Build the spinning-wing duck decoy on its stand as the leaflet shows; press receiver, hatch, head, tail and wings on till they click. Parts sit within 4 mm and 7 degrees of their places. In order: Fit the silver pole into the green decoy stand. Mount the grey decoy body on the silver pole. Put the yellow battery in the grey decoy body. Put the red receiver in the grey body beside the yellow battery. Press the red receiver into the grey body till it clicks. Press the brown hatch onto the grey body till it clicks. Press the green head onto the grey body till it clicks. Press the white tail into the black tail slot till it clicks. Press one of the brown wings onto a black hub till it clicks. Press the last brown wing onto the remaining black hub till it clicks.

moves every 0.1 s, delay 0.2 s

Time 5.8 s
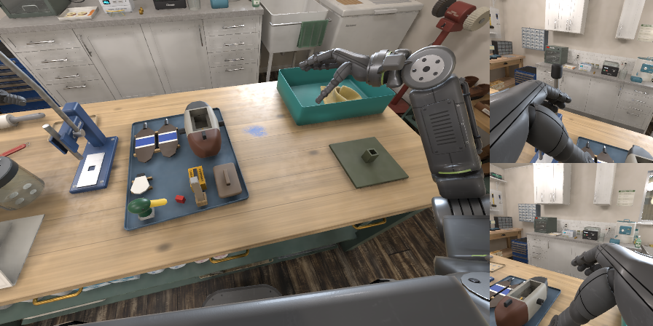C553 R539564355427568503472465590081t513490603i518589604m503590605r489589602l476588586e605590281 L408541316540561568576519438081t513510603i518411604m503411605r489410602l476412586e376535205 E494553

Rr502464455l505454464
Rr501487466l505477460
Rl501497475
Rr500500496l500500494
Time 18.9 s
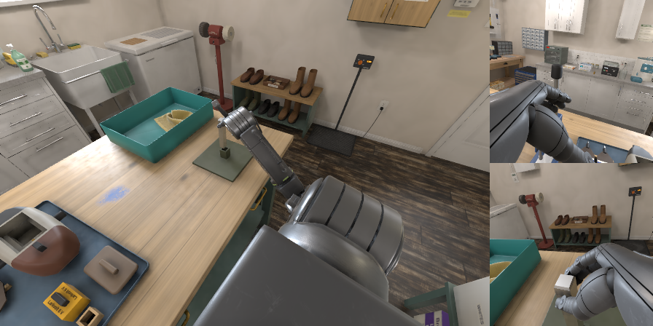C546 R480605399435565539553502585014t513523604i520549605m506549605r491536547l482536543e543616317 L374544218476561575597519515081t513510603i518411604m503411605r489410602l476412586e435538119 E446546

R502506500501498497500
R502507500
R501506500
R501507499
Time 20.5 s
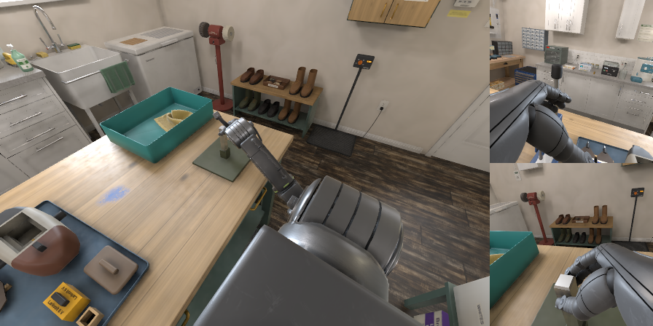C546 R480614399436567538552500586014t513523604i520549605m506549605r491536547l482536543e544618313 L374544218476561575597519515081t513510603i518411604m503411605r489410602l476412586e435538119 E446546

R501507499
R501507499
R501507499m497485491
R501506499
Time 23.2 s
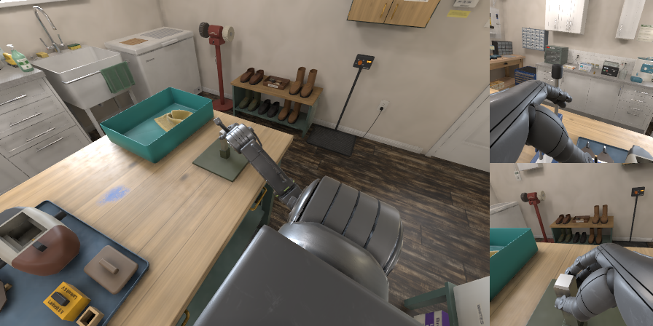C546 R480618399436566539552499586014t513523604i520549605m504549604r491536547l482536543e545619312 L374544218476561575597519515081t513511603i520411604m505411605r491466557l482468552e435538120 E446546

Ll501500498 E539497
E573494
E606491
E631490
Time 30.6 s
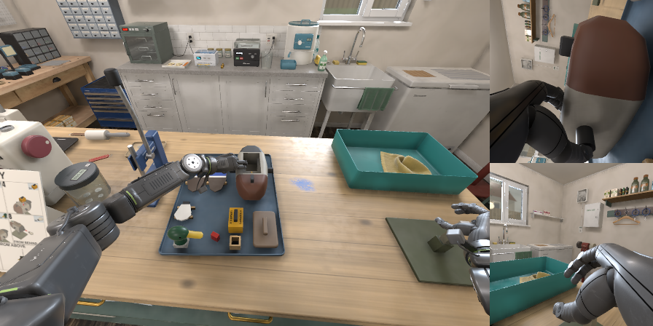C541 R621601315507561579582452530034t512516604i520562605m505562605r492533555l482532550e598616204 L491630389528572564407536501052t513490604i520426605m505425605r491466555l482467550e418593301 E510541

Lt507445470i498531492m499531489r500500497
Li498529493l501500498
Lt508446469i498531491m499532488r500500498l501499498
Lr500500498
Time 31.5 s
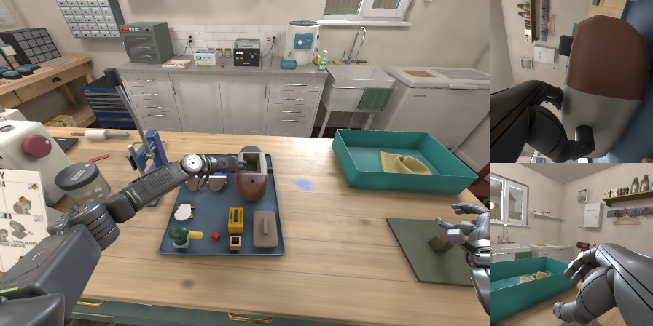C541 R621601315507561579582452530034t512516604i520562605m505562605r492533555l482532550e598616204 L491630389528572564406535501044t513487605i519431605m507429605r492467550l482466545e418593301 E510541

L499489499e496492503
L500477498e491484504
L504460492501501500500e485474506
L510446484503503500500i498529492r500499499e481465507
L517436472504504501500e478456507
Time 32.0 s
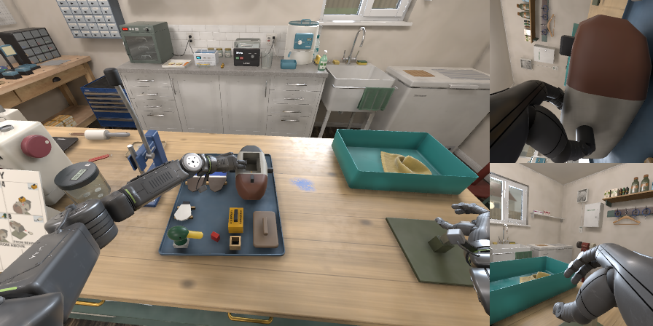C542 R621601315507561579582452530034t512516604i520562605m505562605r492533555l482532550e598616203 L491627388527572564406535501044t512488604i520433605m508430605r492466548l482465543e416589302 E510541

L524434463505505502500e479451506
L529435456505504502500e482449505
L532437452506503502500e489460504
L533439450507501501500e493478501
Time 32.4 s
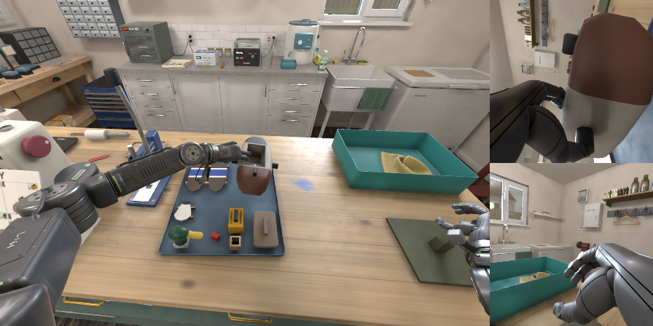C541 R621601315507561579582452530034t512516604i520562605m505562605r492533555l482532550e598616203 L497610381528570566405532506044t510488604i523434605m510430605r492465547l482465543e409575304 E510541

L533441450509498500500t512445468r500499499
L524454462
L514470477
Lt512445467m494532487
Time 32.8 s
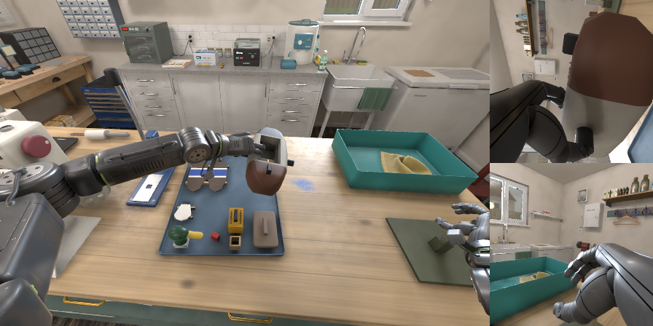C541 R621601315507561579582452530034t512516604i520562605m505562605r492533555l482532550e598616203 L507592367526566570404528509044t510488604i523434605m510430605r492464547l482465543e408570304 E510541

hold
hold
L499497498501500499500t509444468m497530488
hold
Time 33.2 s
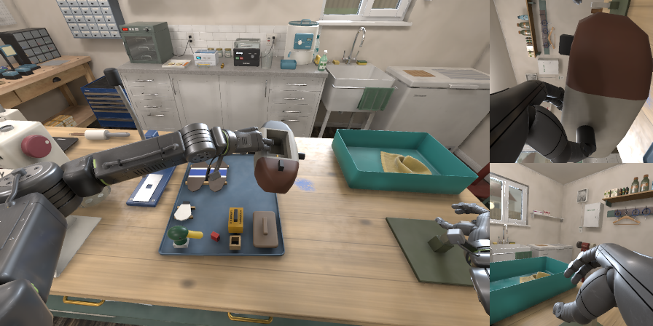C541 R621601315507561579582452530034t512516604i520562605m505562605r492533555l482532550e598616203 L509587364525564572404528508044t516489604i521433605m506431605r492464547l482465543e408570304 E510541

Lt505444469m499528489
L499498498
Lt501444469m502526490 B499496499
B496487497
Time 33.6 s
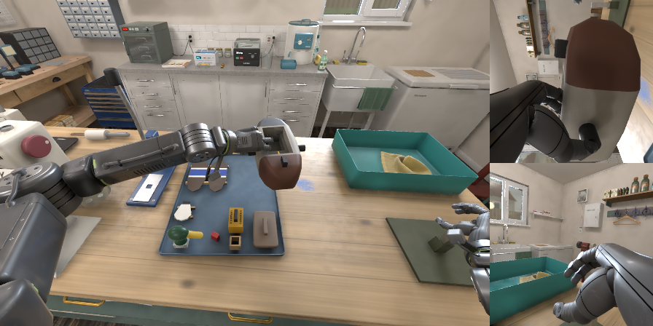C541 R621601315507561579582452530034t512516604i520562605m505562605r492533555l482532550e598616203 L509587364525564573404528508044t521489604i520433605m502433605r492464547l482465543e408570304 E510541

B492477494
B489468491
Lt504444468m499528488 B486459489
B483451488
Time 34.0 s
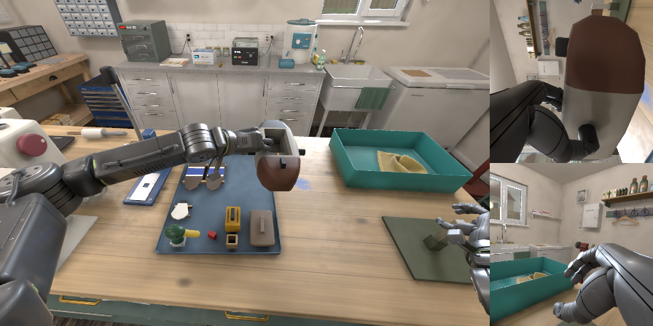C542 R622600314507562578582452530034t512516604i520562605m505562605r492533555l482532550e601616201 L509587363525564573404528508044t517489604i521434605m506431606r492464547l482465543e412570303 E510541

L501498498500500498500 B481445486
B479440485
B478436484
B478435483
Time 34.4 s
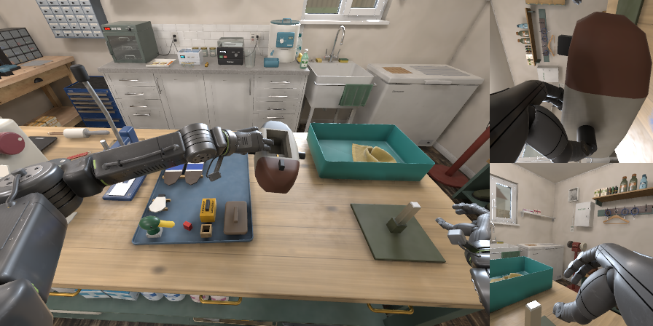C542 R621600315507561579582452530034t512516604i520562605m505562605r492533555l482532550e601616201 L509587363525564573404528508044t513489604i522434605m508430605r492464547l482465543e412570303 E510541

B478435483
B478436483
B478438484
L498498498501500498500 B480443485
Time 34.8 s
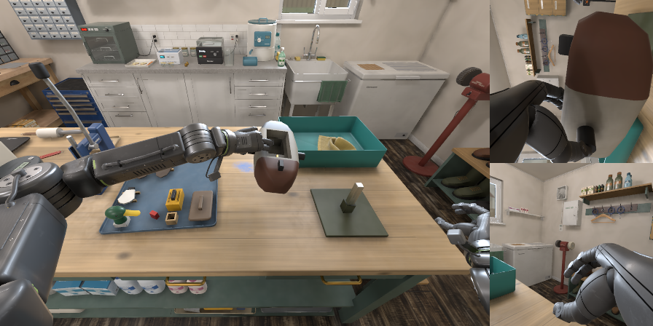C541 R621601315507561579582452530034t512516604i520562605m505562605r492533555l482532550e600616201 L509587364525564573405529508044t513489604i522434605m509430605r492464547l482465543e411570303 E510541

B482449487
Li495527492m496530487 B485456489
B488464491
B491474493
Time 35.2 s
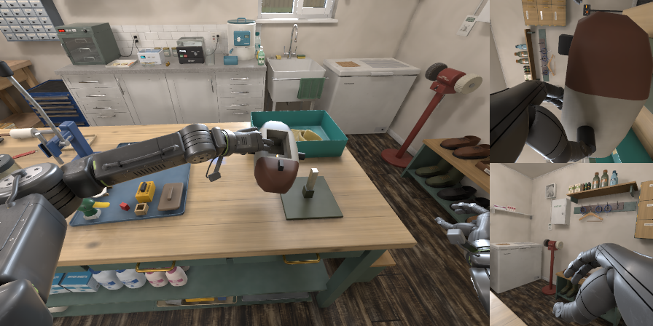C541 R621601315507561579583452530034t512516604i520562605m505562605r492533555l482532550e599616203 L509587364525563573405529508044t513489604i522434605m509430605r492464547l482465543e409570304 E510541

B495483495
hold
hold
hold
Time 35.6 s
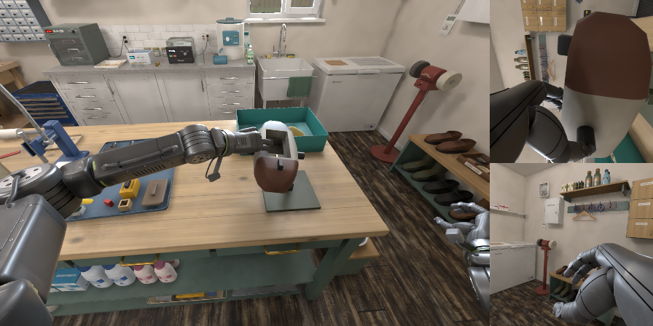C541 R621601315507561579582452530034t512516604i520562605m505562605r492533555l482532550e597616205 L508587364526563573405529508044t513488604i522434605m509430605r492464547l482465543e407570305 E510541

hold
Lt510444468
L502496496500500499500
hold
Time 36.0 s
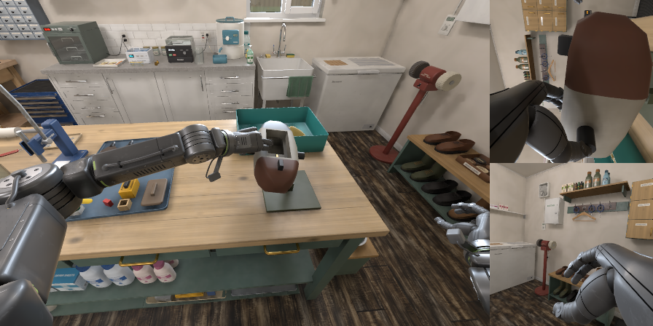C542 R622600315507561579582452530034t512516604i520562605m505562605r492533555l482532550e598616203 L509587364526563573405529508044t513489604i522434605m509430605r492464547l482465543e408570304 E510541

hold
L498498499
hold
L499498498
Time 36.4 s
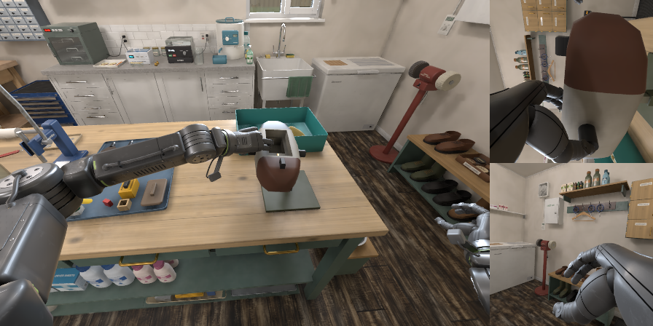C541 R621601315507561579582452530034t512516604i520562605m505562605r492533555l482532550e598616204 L509587364526564573405529508044t517489604i521433605m508431605r492464547l482465543e408570304 E510541

hold
Lt505445468
hold
L501498499
L514502506497497497500
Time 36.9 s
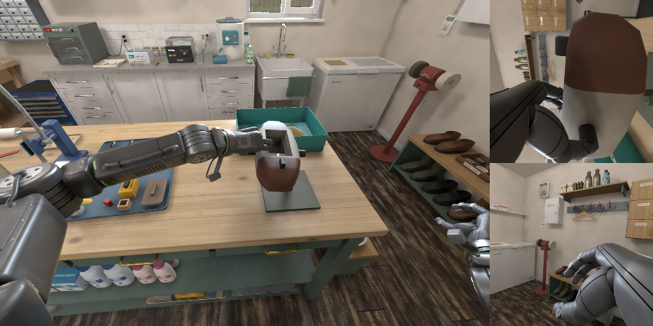C541 R621601315507561579582452530034t512516604i520562605m505562605r492533555l482532550e598616203 L509587364526564573405529508044t517489604i521433605m508431605r492464547l482465543e408570304 E510541

L529506513494495496500
L540510519491493494500
L544510521491493494500
L539509518492493494500
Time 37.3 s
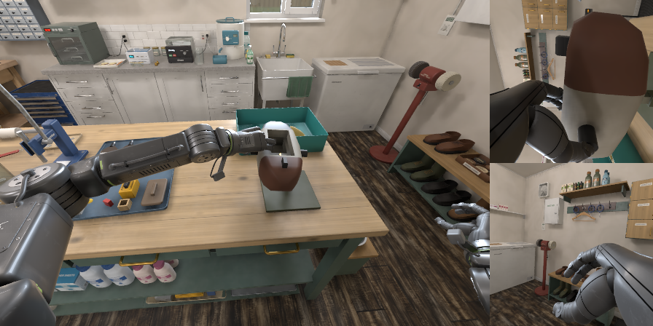C541 R621600315507561579582452530034t512516604i520562605m505562605r492533555l482532550e598616204 L514589366524566571405531504044t516489604i521434605m508431605r492464547l482465543e415573308 E510541

L531507514493494495500t506444470
L520503508
hold
hold
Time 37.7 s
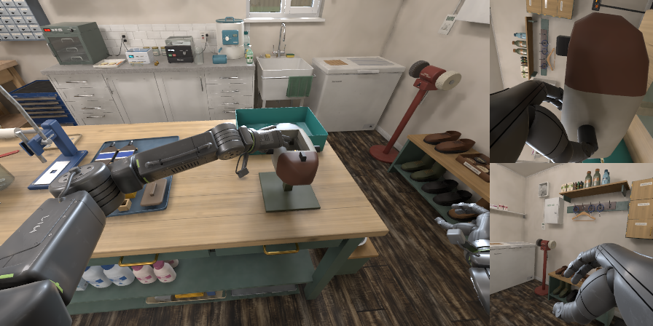C541 R621601315507561579582452530034t512516604i520562605m505562605r492533555l482532550e597616203 L525593372523571566406535495044t515489604i521434605m508431605r492464547l482465543e427576311 E510541

hold
hold
L498496499503500497500
L497494499506501496500
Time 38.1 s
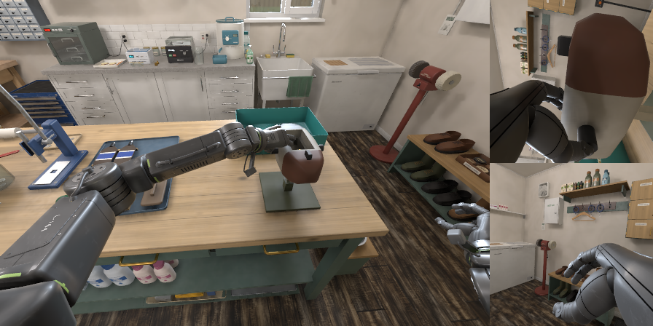C541 R621601315507561579582452530034t512516604i520562605m505562605r492533555l482532550e598616203 L527593373522572566407535493044t515489604i521434605m508431605r492464547l482465543e428576312 E510541

hold
hold
hold
hold
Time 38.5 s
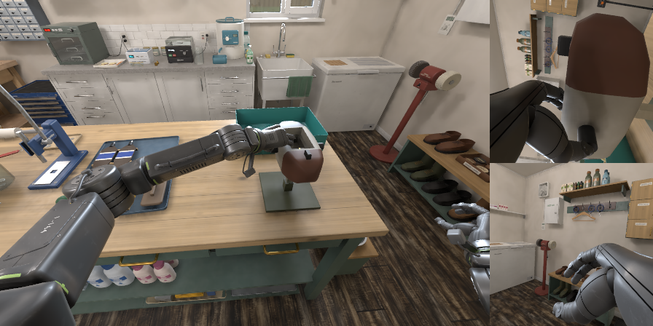C541 R621601315507561579582452530034t512516604i520562605m505562605r492533555l482532550e598616203 L527592373524568569407538496044t515489604i521434605m508431605r492464547l482465543e427578311 E510541

hold
L498498498501500499500
L498501497
L498503497502500498500
L498505497
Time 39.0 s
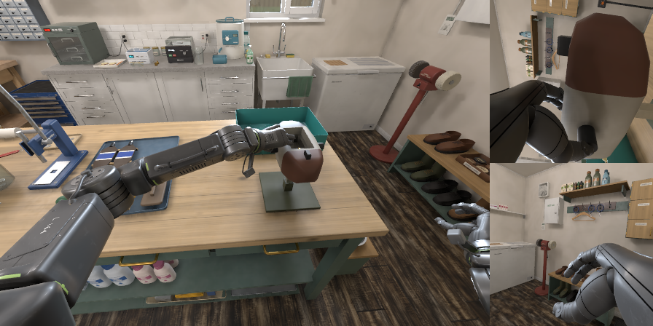C541 R621601315507561579582452530034t512516604i520562605m505562605r492533555l482532550e598616203 L527592373524568569407538496044t515489604i521434605m508431605r492464547l482465543e427578311 E510541

L498505498
L498505498
L498505498
L499505498
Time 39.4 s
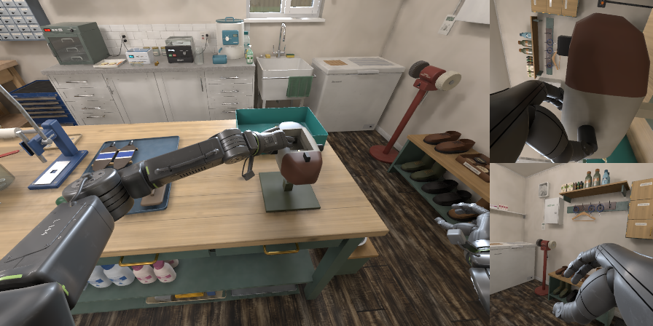C541 R621601315507561579582452530034t512516604i520562605m505562605r492533555l482532550e598616203 L527594373525567570408538496044t515489604i521434605m508431605r492464547l482465543e427580310 E510541

L499505498
L499506498
L499506498
L499506498
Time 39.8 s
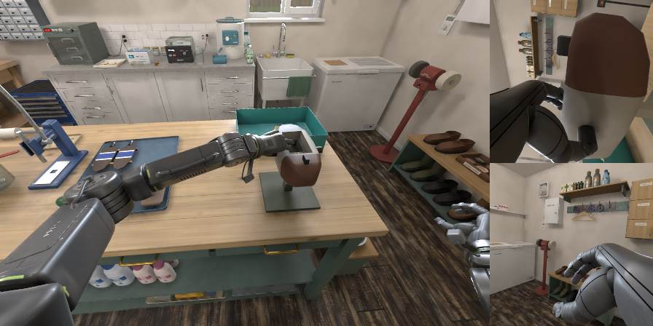C541 R621601315507561579582452530034t512516604i520562605m505562605r492533555l482532550e598616203 L527597373525567570408538496044t515489604i521434605m508431605r492464547l482465543e427581310 E510541

L499505498
L499505498
L499505498t506444469i497526493m496530487
L499505498
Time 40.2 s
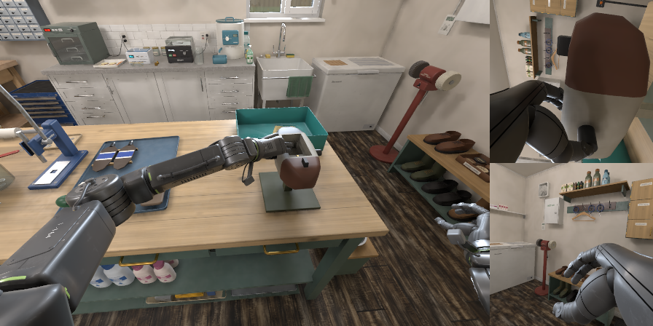C541 R621601315507561579582452530034t512516604i520562605m505562605r492533555l482532550e598616203 L527599373525567570408538496044t515489604i521434605m508431605r492464547l482465543e427583310 E510541

L499505498
L498505499
L498504499
L499504499
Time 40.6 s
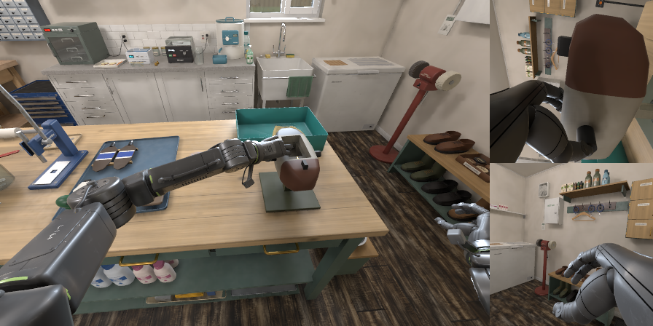C541 R621601315507561579582452530034t512516604i520562605m505562605r492533555l482532550e598616203 L527601373525567570408538496044t514489604i521434605m505431605r492464547l482465543e427584309 E510541

L499503499
hold
hold
hold
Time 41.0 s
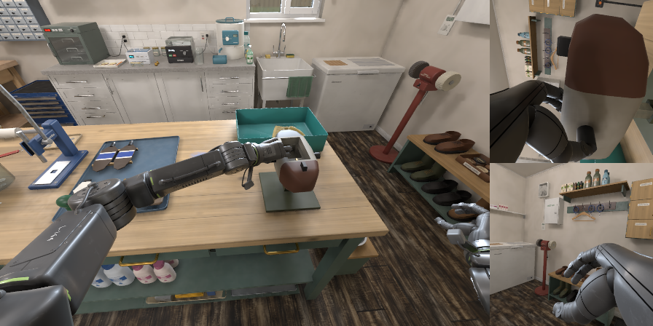C541 R621601315507561579582452530034t512516604i520562605m505562605r492533555l482532550e598616204 L527603373525567570408538496044t514489604i521434605m505431605r492464547l482465543e427585309 E510541

E502500
E518501
E542504
E563506
E564506
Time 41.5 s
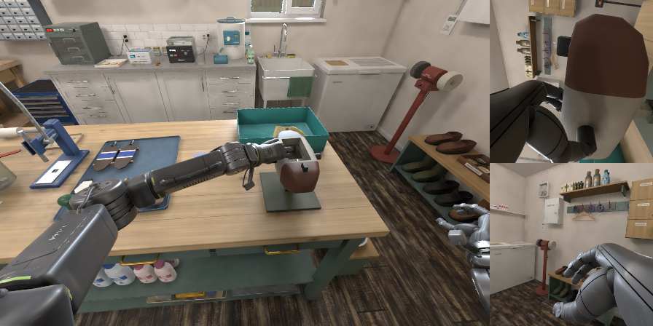C542 R624601311509561578583452528034t512516604i520562605m505562605r492533555l482532550e597616200 L531603372527567569408538499044t514489604i521434605m505431605r492464547l482465543e430585311 E512541

E545504
hold
hold
hold
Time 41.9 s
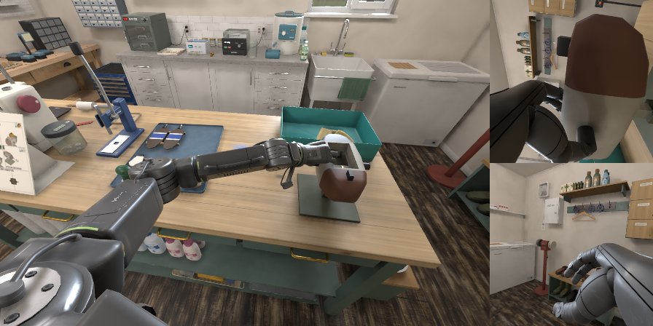C543 R640600280527561574588452507034t512516604i520562605m505562605r492533555l482532550e588615179 L564603361543567561410538521044t514489604i521434605m505431605r492464547l482465543e452584326 E526542

hold
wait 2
L499500499500500500500t503457484i498519496m499522493
Lt500486499i499506500m500507499
Lt500501500i500499500m500499500
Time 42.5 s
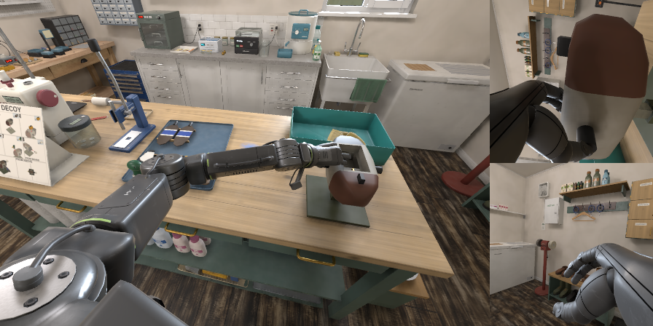C543 R641600277529561574588452506034t512516604i520562605m505562605r492533555l482532550e587615177 L567603360544567560410538523044t514489604i521434605m505430605r492464547l482465543e454584326 E527542

Lt500501500i500499500
L499500500t501501500i500498500m499498500
Lt501501500i500498500m500498500
Lt501506499i500494500m500494500r500500501l500500501
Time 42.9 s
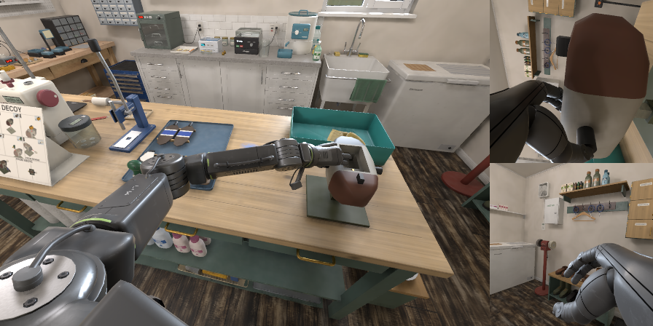C543 R641600277529561574588452506034t512516604i520562605m505562605r492533555l482532550e587615177 L567603360544567560410538523050t513492604i521431605m505428605r492464547l482465543e454584327 E527542

Lt500511499i500489500m500489499r500501503l500500503
Lt500515499i499488500m500489499r500502506l500501503
Lt499508500m500494500r500501504l501502504
Lt499501501i499497500m500499500l500501503
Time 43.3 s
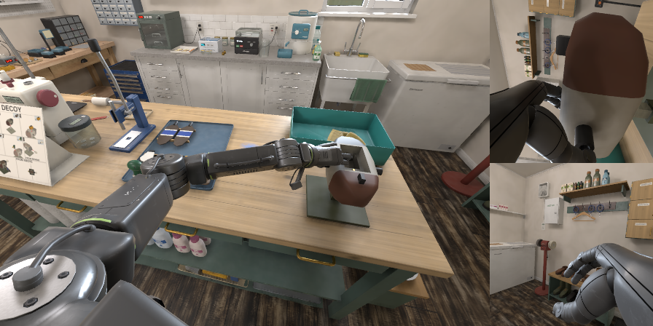C543 R641600277529561574588452506034t512516604i520562605m505562605r492533555l482532550e587615177 L567603360544567560410538523070t513502603i521421605m505418605r492465550l481465545e454584327 E527542

Li500501500m500503500r500500502l500500502
L499498499t500497501i500502500m500503500l500500501
L499493499l500500501
L498485499r500500502
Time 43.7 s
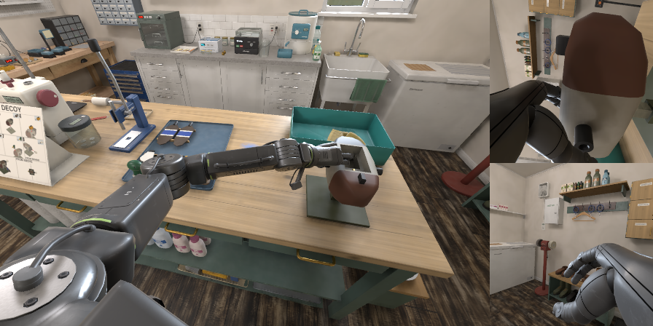C543 R641600277529561574588452506034t512516604i520562605m505562605r492533555l482532550e587615177 L567603360544567560410538523072t512503604i520419605m505419605r492466553l482467548e454584327 E527542

L498473499l500500501
L498460500l501501501
L499448500
L499442500
